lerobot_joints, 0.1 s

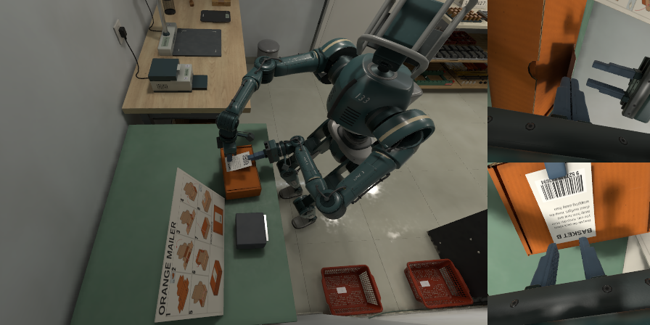R joints 89 5 -94 55 92 -86 57, 568 -23 132, -1 -1 -100, 13 99 -1, 30. L joints 60 21 -102 114 -17 -88 7, 473 -4 103, 94 -14 -31, 31 -5 95, 0. Torso joints 394. Base. Camera 706 492 901, -21 -51 -84, -95 30 5
{"right_j1.pos": 88.8, "right_j2.pos": 5.1, "right_j3.pos": -94.3, "right_j4.pos": 54.6, "right_j5.pos": 91.8, "right_j6.pos": -86.4, "right_j7.pos": 57.1, "right_grip.pos": 27, "left_j1.pos": 60.3, "left_j2.pos": 20.7, "left_j3.pos": -101.8, "left_j4.pos": 114.0, "left_j5.pos": -16.8, "left_j6.pos": -88.0, "left_j7.pos": 6.9, "left_grip.pos": 0, "t1.pos": 394.3, "forward.pos": 0.0, "left.pos": 0.0, "turn_left.pos": 0.0}

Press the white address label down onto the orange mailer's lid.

{"right_j1.pos": 87.5, "right_j2.pos": 3.1, "right_j3.pos": -96.5, "right_j4.pos": 52.2, "right_j5.pos": 92.2, "right_j6.pos": -83.7, "right_j7.pos": 56.8, "right_grip.pos": 27, "left_j1.pos": 59.5, "left_j2.pos": 20.4, "left_j3.pos": -102.6, "left_j4.pos": 112.7, "left_j5.pos": -17.9, "left_j6.pos": -87.2, "left_j7.pos": 7.8, "left_grip.pos": 0, "t1.pos": 393.8, "forward.pos": 0.0, "left.pos": 0.1, "turn_left.pos": 0.0}
